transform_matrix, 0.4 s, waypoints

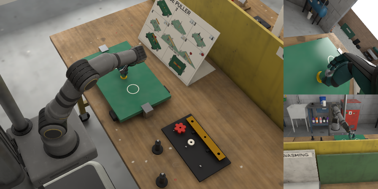R 448 172 82, 0 0 -100, -12 99 0, 29, tips 13 18 105, 18 59 105, 4 60 105. Base. Camera 30 -715 1176, 31 52 -79, 86 -51 0
matrix: -0.992 -0.124 0.005 0.448 -0.124 0.992 0.002 0.172 -0.005 0.002 -1.000 0.082; gripper: 0.029; thumb: 0.013 0.018 0.105; index: 0.018 0.059 0.105; middle: 0.004 0.060 0.105
base: 0.000 0.000 0.000

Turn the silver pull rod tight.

matrix: -0.377 -0.926 0.005 0.449 -0.926 0.377 0.001 0.169 -0.002 -0.004 -1.000 0.080; gripper: 0.028; thumb: 0.012 0.019 0.105; index: 0.018 0.060 0.105
